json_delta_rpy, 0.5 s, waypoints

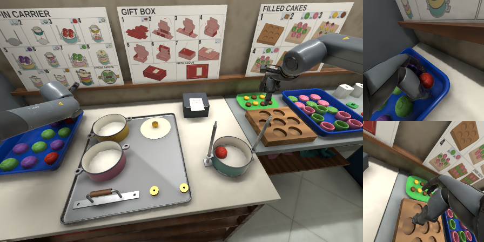R 624 -418 150, 0 0 -100, 94 -35 0, 76, tips 17 0 124, 28 93 125, 6 93 124, -13 40 67. L 726 451 20, 19 -8 -98, -29 -96 2, 32, tips 17 -13 123, 26 -79 125, 6 -44 75, -13 -40 67. Base. Head -7 43. Camera 132 -10 513, 72 -9 -69, -12 -99 0

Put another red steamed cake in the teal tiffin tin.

{"right": {"position": {"x": -0.2, "y": -0.1, "z": 0.1}, "thumb": {"thumb_x": -0.6, "thumb_y": 0.5, "thumb_z": 0.0}, "index": {"index_x": 0.1, "index_y": 0.1, "index_z": 0.0}, "middle": {"middle_x": 0.0, "middle_y": 0.2, "middle_z": 0.0}, "ring": {"ring_x": 0.0, "ring_y": 0.0, "ring_z": 0.5}}, "left": {"position": {"x": -0.9, "y": 0.1, "z": 1.5}, "rotation": {"roll": 0.0, "pitch": -0.1, "yaw": 0.0}, "thumb": {"thumb_x": 0.2, "thumb_y": -0.5, "thumb_z": 0.0}, "index": {"index_x": -0.4, "index_y": 0.6, "index_z": 0.0}, "middle": {"middle_x": 0.0, "middle_y": -0.1, "middle_z": -0.5}, "ring": {"ring_x": 0.0, "ring_y": 0.0, "ring_z": 0.1}}}
